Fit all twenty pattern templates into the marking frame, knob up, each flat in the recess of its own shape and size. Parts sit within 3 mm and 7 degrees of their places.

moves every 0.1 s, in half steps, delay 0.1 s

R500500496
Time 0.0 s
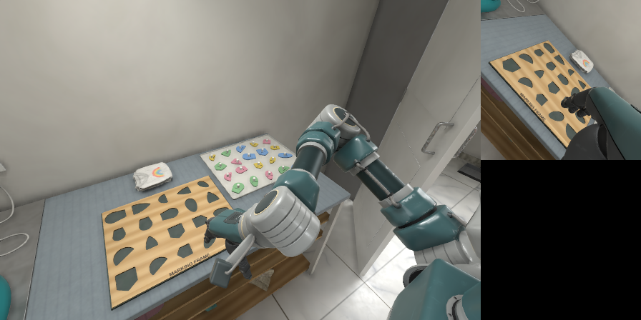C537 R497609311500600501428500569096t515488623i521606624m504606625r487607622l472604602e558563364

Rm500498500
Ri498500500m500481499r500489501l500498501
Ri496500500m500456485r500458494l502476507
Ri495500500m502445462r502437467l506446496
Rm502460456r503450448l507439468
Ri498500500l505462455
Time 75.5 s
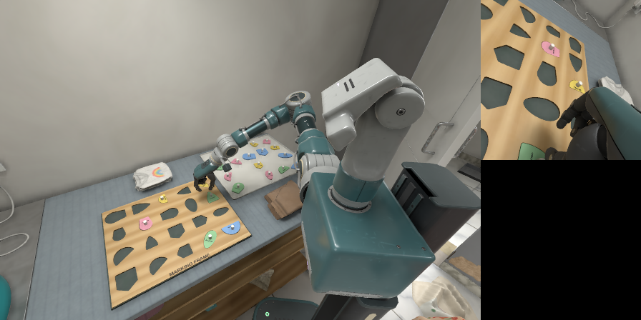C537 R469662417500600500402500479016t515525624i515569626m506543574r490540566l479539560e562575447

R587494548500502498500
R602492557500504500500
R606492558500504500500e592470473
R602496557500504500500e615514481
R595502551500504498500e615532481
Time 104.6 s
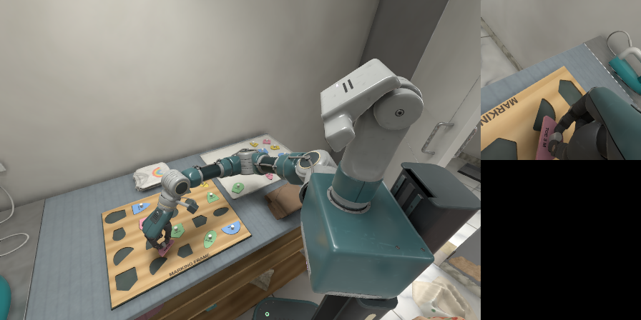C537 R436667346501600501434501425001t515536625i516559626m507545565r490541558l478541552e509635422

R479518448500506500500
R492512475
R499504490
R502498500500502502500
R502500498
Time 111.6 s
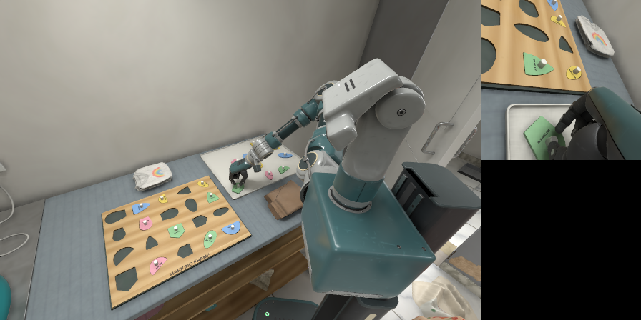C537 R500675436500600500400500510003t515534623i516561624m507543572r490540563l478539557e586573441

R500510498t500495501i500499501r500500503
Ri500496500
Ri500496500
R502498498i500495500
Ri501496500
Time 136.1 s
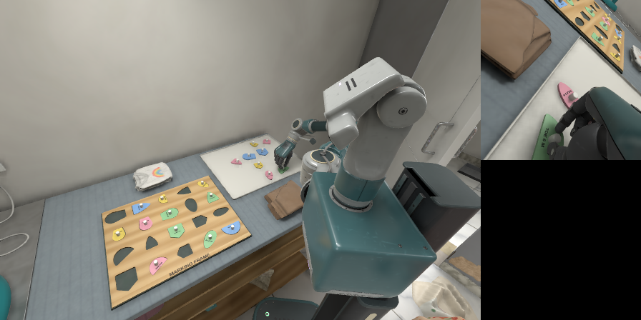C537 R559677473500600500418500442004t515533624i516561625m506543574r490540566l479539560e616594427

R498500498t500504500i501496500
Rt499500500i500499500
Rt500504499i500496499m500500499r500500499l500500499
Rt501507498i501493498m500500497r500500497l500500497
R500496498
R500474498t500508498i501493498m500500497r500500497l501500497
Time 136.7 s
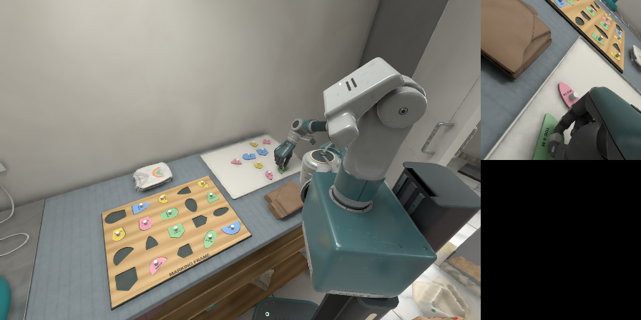C537 R559677473500600501418500442001t515535624i516559625m506544572r490540564l479539557e616594427

R493452495m500500497r500500497l501501498
R472446477500498500500m500500497r500500497l501501498
R446452457498496500500t501507498m500500497r500500497l500500498
R424468441500496500500
R411484434500496500500m500500497r500501498l500501498
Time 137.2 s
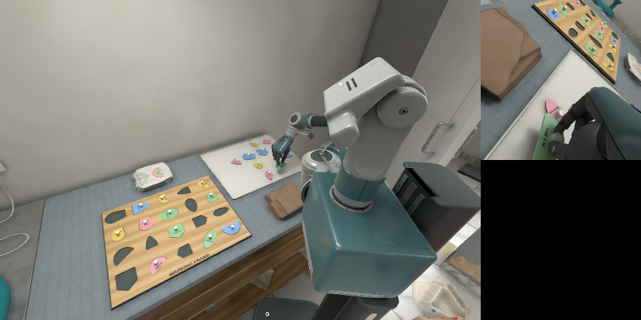C537 R550666466500600500419500441001t515535624i516559625m506544568r490540560l479540554e617588426

R407492428500494500500e478486518
R407494428e472488523
R405494429500496500500m500501498r499501499l500501499e466492527
R407494428500496502500e461494530
R407494428500494502500e457498532
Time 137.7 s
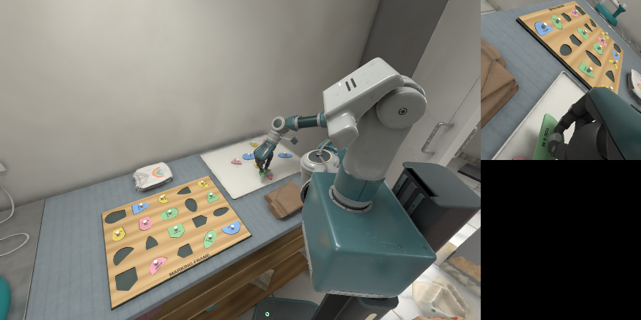C537 R524664446500600500422500437001t515535624i516559625m506545565r490541558l478542552e610584431

R409494426
R407494428500494500500
R407494428
R407494428500496502500
R409494426500496502500
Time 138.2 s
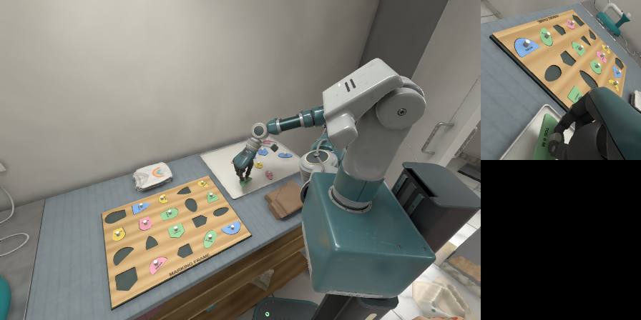C537 R501662428500600500425500434001t515535624i516559625m506545564r490541558l478542552e595585441

R409494426500494502500
R409494426
R409494426500496500500
R409496426500496500500
R409500428500496502500
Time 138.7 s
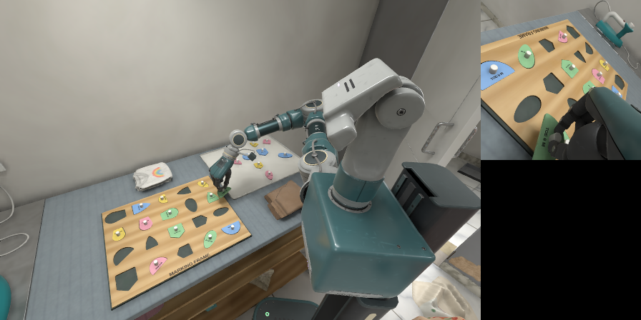C537 R477661410501600500428501430001t515535624i516559625m506545564r490541558l478542552e571593449

R411502428500496502500
R411504426500496500500
R411504426500496502500
R411506426500496502500e392534484
R413504426500494502500e391526476
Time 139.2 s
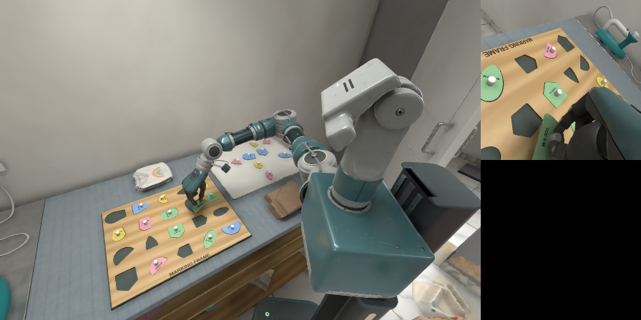C537 R456663394500600500431500428001t515535624i516559625m506545564r490541558l478542552e544604448

R413504426
R413506428500496500500
R413504428500496500500
R413504428500494502500
R413504426
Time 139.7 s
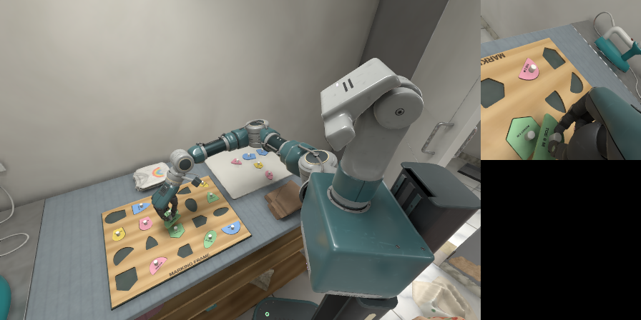C537 R431664374501600500435500424001t515535624i516559625m506545564r490541558l478542552e516610438

R413504426500496502500
R413504426500496502500e411508426
R413504428500494502500
R415506430
R421508433500496502500
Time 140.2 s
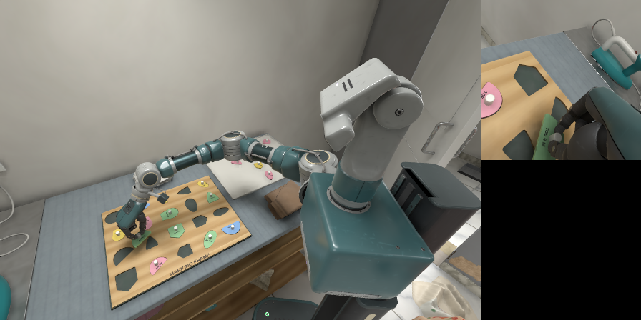C537 R410665358501600500437500422001t515535624i516559625m506545564r490541558l478542552e494613418

R439514448500496502500
R458518464
R482514482
hold
R502498500t502507498r500501499
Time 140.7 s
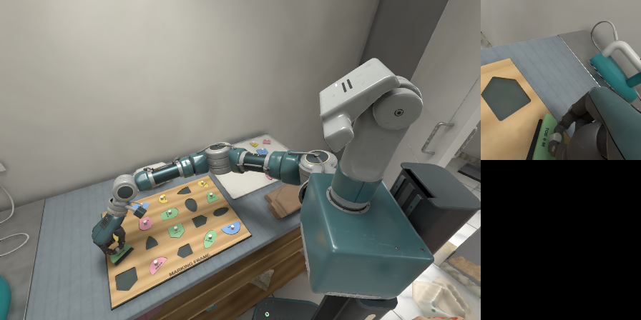C537 R400669349500600500439500421001t515535624i516559625m506545564r490541558l478542552e486615406

hold
hold
R504506502495500509500
R506512503490502517500
R509516507488502517500
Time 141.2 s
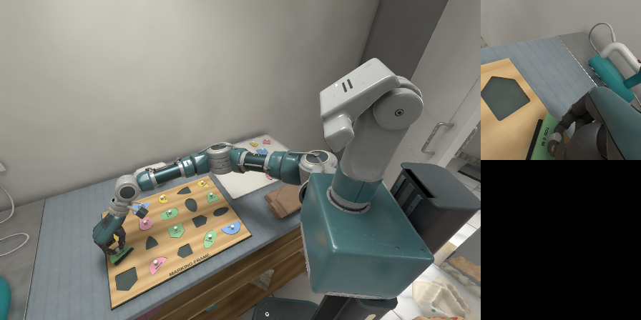C537 R400670350494600496439494421001t516535625i516559625m506545564r490542557l478542552e489617409

R506514503489502515500
R504514500493502509500
R504510498
R506504499
R506502499502500498500
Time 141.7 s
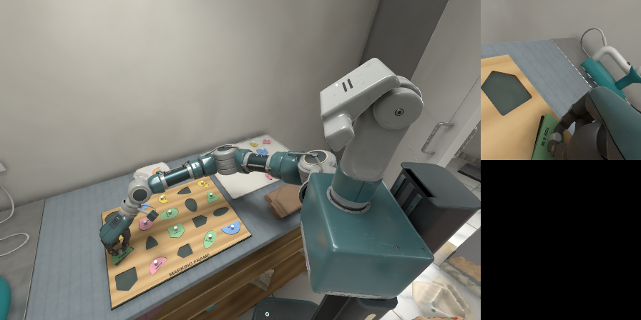C537 R401673351488599491438485423001t516535625i516559625m506545564r490542557l478542552e492621412

R502506498509500487500
R495510494514500477500
R497508494510500481500
R502502496
hold
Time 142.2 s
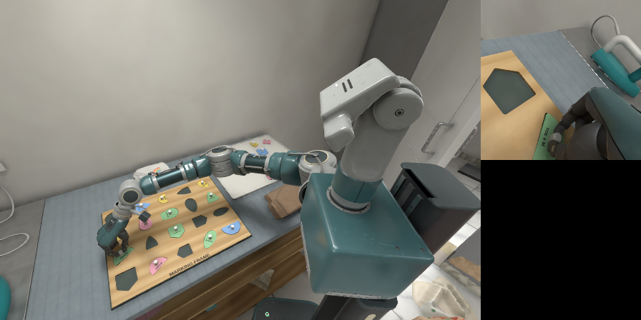C537 R400675350499600497437497422001t516535624i516559625m506545564r490542557l478542552e488619407

hold
Rt500505498i501494498
Rt500502500i500498500
Rt500499500i500501500
Rt500499500i500501500
Rt501498500i500502500
Rt501497500i500502500
Rt500496500i499504499
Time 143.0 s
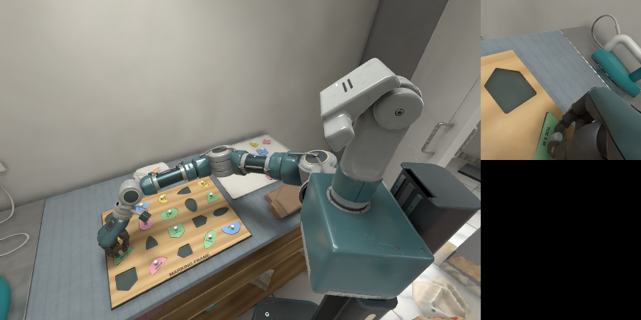C537 R400675350499600497437497422004t516534624i516561626m506545564r490542557l478542552e488619407

Ri499503500m500500502r500500502l500499502
Rt499498500m500499505l500498503
Rm500500504r500498506l500499502
R502494498t499497500i500501500m500499506l501498503
R502472498502500500500t499495500i500504499m500500505r500500503l501498503e496480502
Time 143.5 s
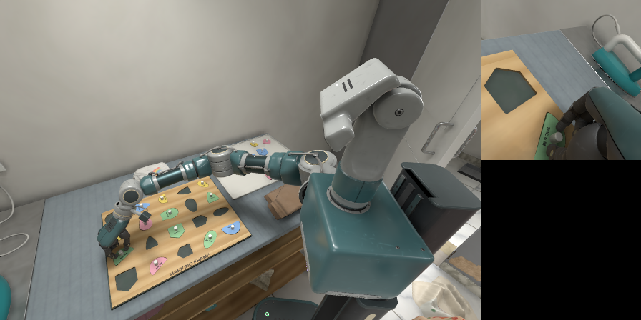C537 R400675350499600497437497422010t515530624i515565626m507544569r490541562l478540554e488619407

R506450503502504500500t500495500m500499504r500500502
R531442527502510500500m500500502r500500502l500500502
R557450553502516500500i500501500
R575456571502518500500r500500502
R581462575502520498500l500501501
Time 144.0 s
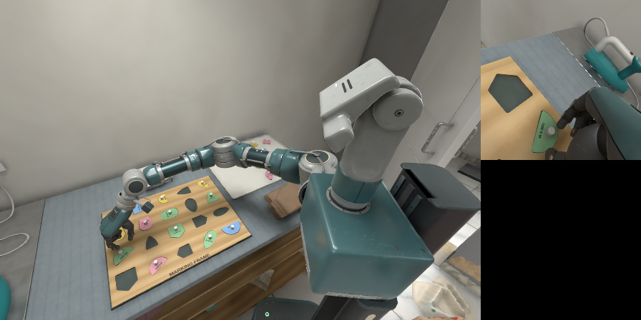C537 R410663360499600499430498429016t515525624i515569625m507544574r490540565l478538558e496612421

R583466575502520498500e580472581
R581468575502518500500m500500501e581468573
R583470575502518500500l501500501e591474568
R586474576502518498500
R586474576502518498500
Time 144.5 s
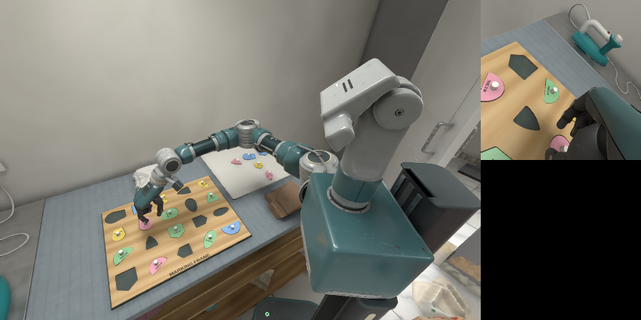C537 R429656377499600500420499440016t515525624i515569625m507543574r490540566l479539559e519605440

R584476577500518498500
R584478577500520500500
R586478578500520500500
R586480578500518498500
R586484578500518498500
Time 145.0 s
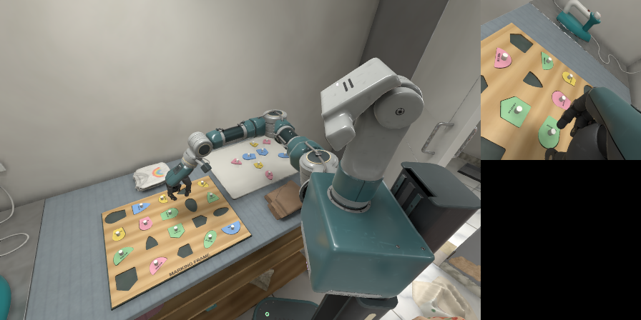C537 R451650398499600500411499455016t515525624i515569625m507543574r490540566l479539560e547599449

R586486578502518500500
R588486578502518500500
R588486578500518498500
R586488578500520498500e611478482
R586490576500520500500e610484474
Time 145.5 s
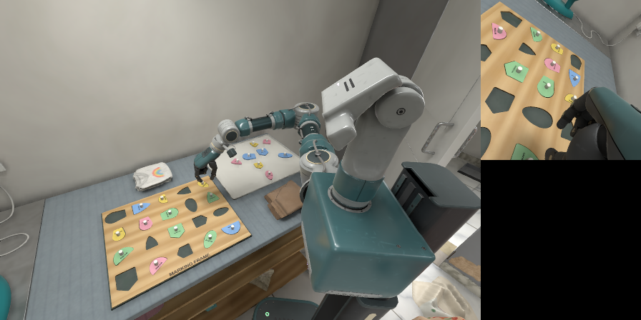C537 R475647420500600500404500472016t515525624i515569625m507543574r490540566l479539560e577592448

R588492576500518500500
R588500578500518498500
R588508578500518498500
R586510578502518500500
R588510578502518500500
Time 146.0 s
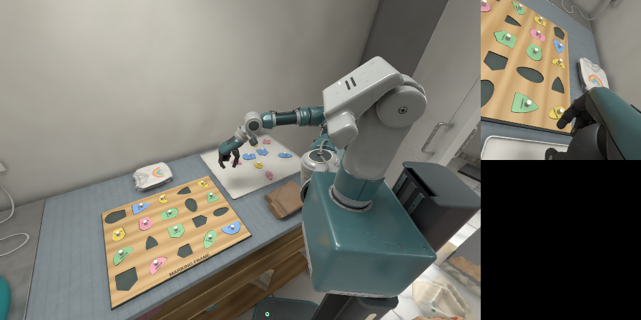C537 R497647441500600500401500488016t515525624i515569625m507543574r490540566l479539560e601588437

R586508578500520500500e562504458
R586510576500520498500
R586512576500518498500
R586514576500518500500
R584518577500518500500
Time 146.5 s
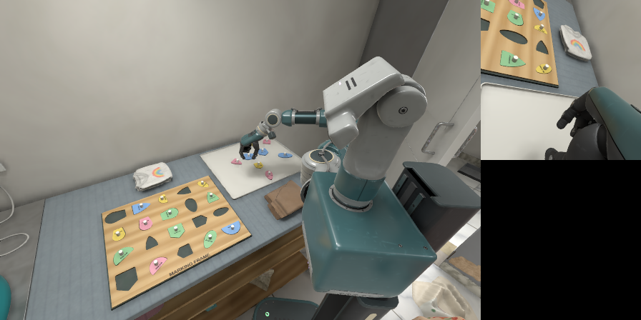C537 R517650459500600500400500503016t515525624i515569625m507543574r490540566l479539560e616589427

R584520577502518498500
R584520577502520498500
R584520577500520500500
R584522577500518500500
R581526575502518500500
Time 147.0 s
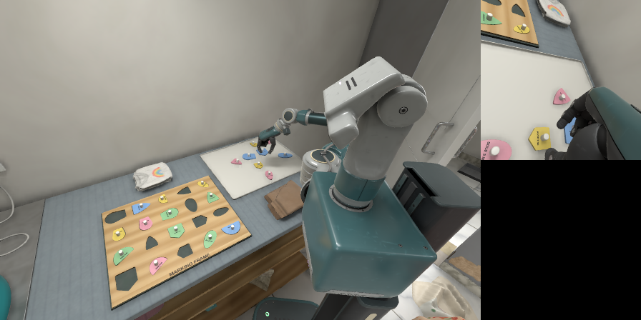C537 R539656479499600500402499520016t515525624i515569625m507543574r490540566l479539560e622594421

R581530573502518498500
R579530573502520498500
R577532571500520500500
R573530567500518500500
R557530553502514498500
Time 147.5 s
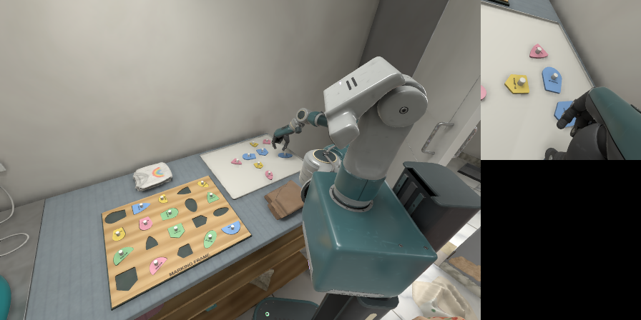C537 R560664499499600500407499536016t515525624i515569625m507543574r490540566l479539560e621601422

R540524536502510498500
R520514516
hold
R498498498
hold
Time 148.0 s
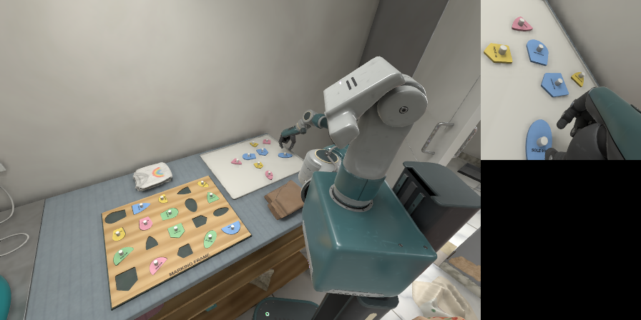C537 R567668506500600500409500541016t515525624i515569625m507543574r490540566l479539560e619603423

R496500498t500503500i500498500
R496508496t500502500i500499500
R494516497t500507499i500495499m500500498r500500498l500500498
R494524497t500502500i500497500m499500500r500500499l499500500
R494526497t500503499m499500500l500500499
R498526496t500499501i500501501r500500501l500500501
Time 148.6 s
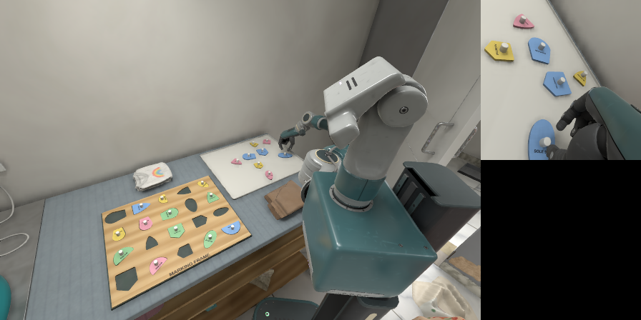C537 R566672506500600500409500541010t515530624i515566625m506543574r490540565l478539559e619605424

R498524496t500501500i500499500
R500518498t500506499i501494499m500500498r500500498l501500499
R500512498t500504500i500495500m500500501r500499500l501500500
R498506498t500503500i500496500r500500501
Rt500502501i500497501r500500501l500500501
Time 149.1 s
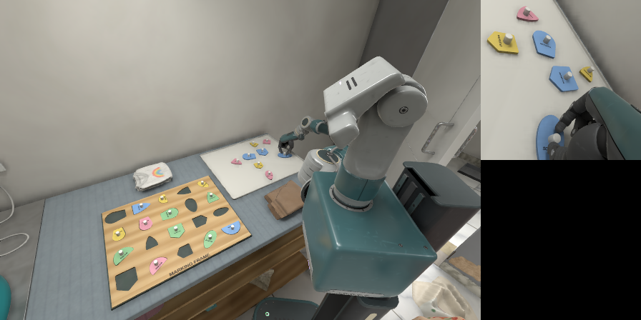C537 R566677506500600500409500541004t515534624i516562625m506543573r490540565l479539559e618608424

Rt499503500i500495500
Rt499504500i500495500
Rt500502499i500497499
Rt501507498i501493498m500500497r500500498l500500498
R500494498i501493497r500500497
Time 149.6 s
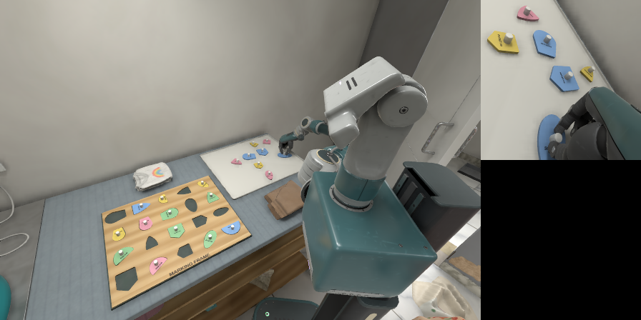C537 R566677506500600500409500541001t515535624i516559626m506543574r490540566l479539559e618608424

R498474498t501509498i501492498m500500497r500500497l501500497
R493452495498502500500m500500497r500500497
R472444477500510500500m500500497r500500497l501501498
R450448459500516500500i501492497m500500497r500500497l500500498
R428464440500520500500
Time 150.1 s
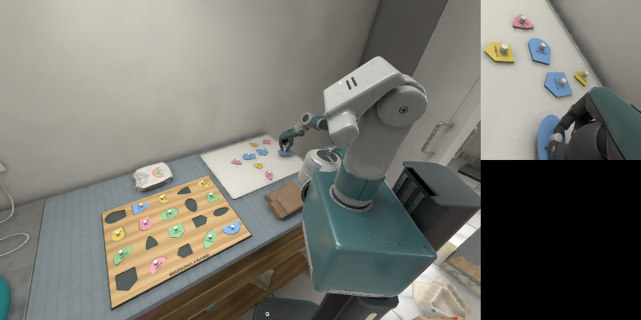C537 R562667502500600500412500547001t515535625i516559626m506544569r490540561l479540555e621600422

R417480433500522500500m500500497r500501497l500501498
R409490428502520500500
R409490428502520500500m500500497
R411492426500520500500m500501498r500501499l500501499
R411494426498520502500e462448524
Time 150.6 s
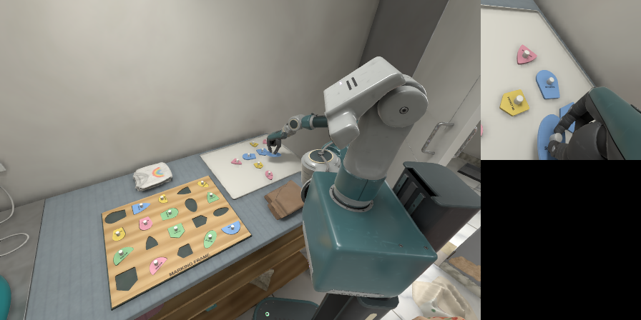C537 R542664486501600500420500560001t515535625i516559626m506544566r490541558l479541553e617579423

R411494426498522502500e476500522
R411492428500522502500e480534526
R411490428502522502500e475542532
R411490426502522500500e460542542
R409490426500522500500e444540549
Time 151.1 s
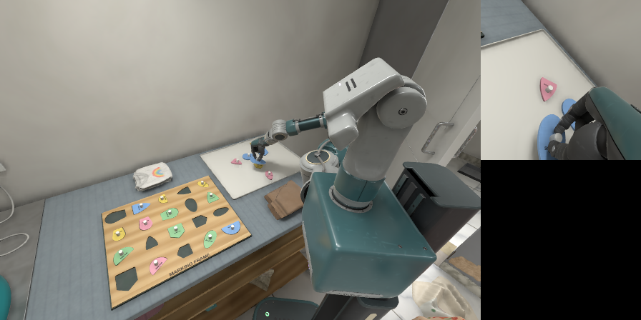C537 R518662465500600499433501575001t515535625i516559626m506545565r490542558l478541552e611584430

R409494426500522502500
R409500426500522502500
R410504424500522500500
R410506422500522500500
R410508422500522500500
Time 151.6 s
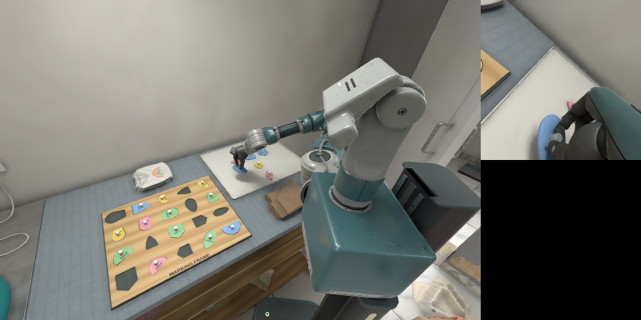C537 R497661448500600499447501585001t515535625i516559626m506545565r490542558l478541552e587592445

R410508424500520500500
R412508424500520500500
R414506424500520500500
R412506422500520500500
R412506422500520500500e356520481
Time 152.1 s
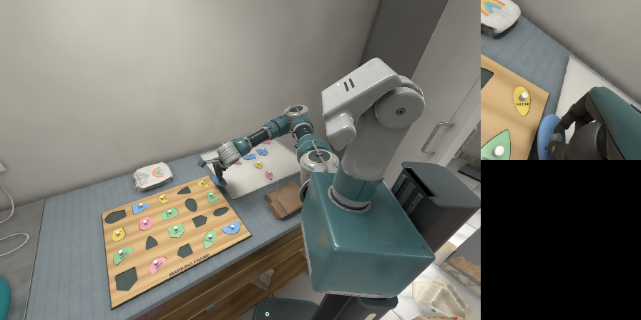C537 R472664428500600499465501594001t515535625i516559626m506545565r490542558l478541552e549600449

R414506422500520500500e360514469
R417506425500520502500e369510458
R423510429500520500500
R438514444500516500500
R458518458500512500500
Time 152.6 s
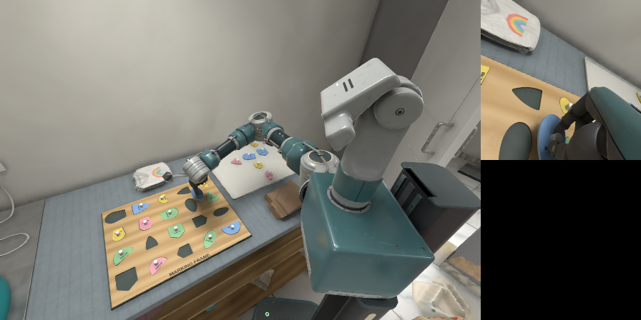C537 R453666411501600499481501598001t515535625i516559626m506545565r490542558l478541552e518603439

R480514478
hold
R502498500500500502500
hold
R502500498
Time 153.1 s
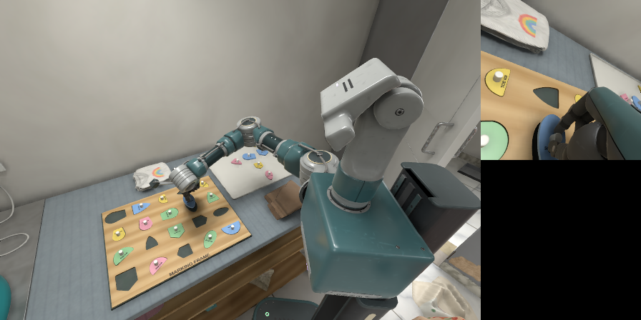C537 R449668408500600499485501599001t515535625i516559626m506545565r490542558l478541552e514605437

R504508498506500503500
R506516497511502505500
R508520497511502505500
R508522497509500505500
R506518497506500503500
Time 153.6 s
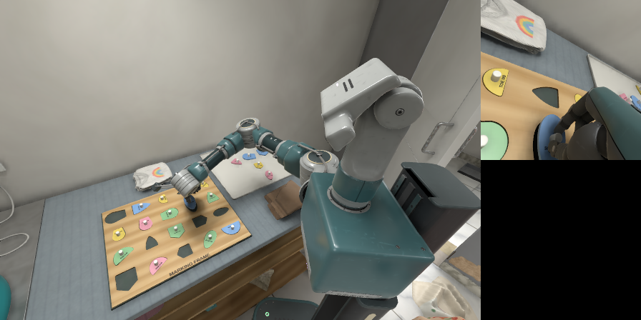C537 R450672408497600506486494599001t515535625i516559626m506545565r490542558l478541552e513607436

R504512498
R502504496
R503502494498500500500
R502506496489500495500
R500510502483500490500
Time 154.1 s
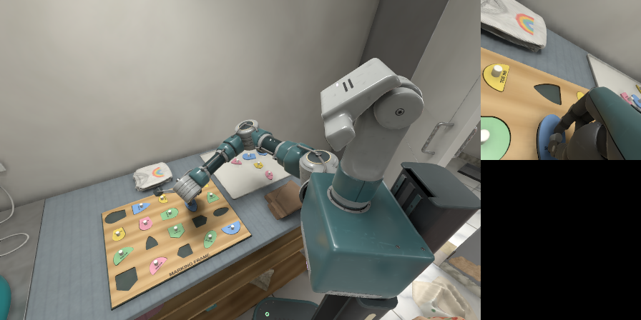C537 R450674407496600506486494599001t515535625i516559626m506545565r490542558l478541552e513608436

R498508504485500491500
hold
hold
hold
Rt502508497i501493498m500500499r499501499
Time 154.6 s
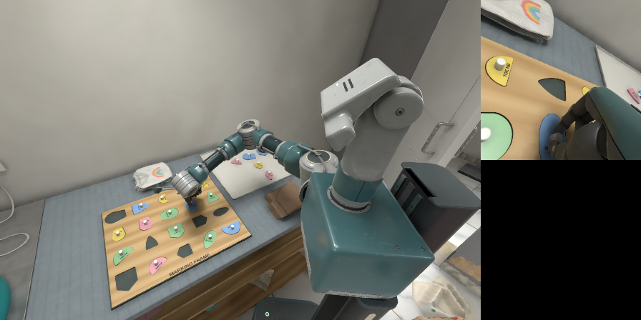C537 R450676408501600498486503599001t515536625i516559626m506545565r490542558l478541552e514608436

R504498498
R506500497
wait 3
Rt501504499i501496499
Rt500501500i500499500
Rt500499500i500501500
Rt500499500i500502500
Rt500498500i500502500
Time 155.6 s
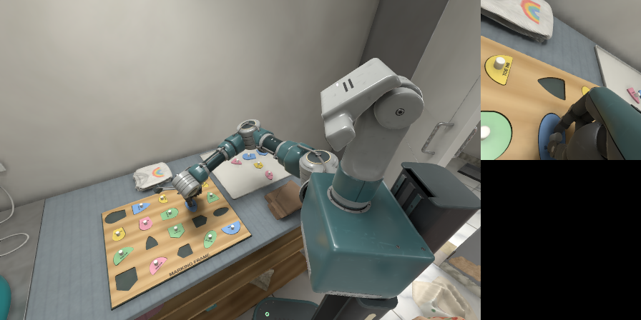C537 R450676408501600498486503599004t516534624i516561626m506545564r490542557l478541552e514608437

Rt500497500i499503500
R502498498t500496500i499504500
Rt500498500i499504500
Rt500499500
hold
R502486498t500496500i500503500m500500502r500500502l500500502
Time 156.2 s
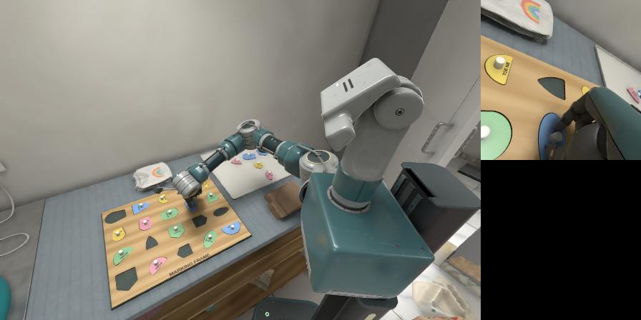C537 R450676408501600498486503599009t515530624i515565626m506545564r490542557l478541552e514608437

R502464498502500500500t500494500i500504500m500501504r500499504
R511442509502498500500m500499506l501497503e515474513
R529430533502494500500m500500504l500499503e545462530
R548430558502492500500r500500502l500500503
R561436573502492500500m500500502r500500502l500500503
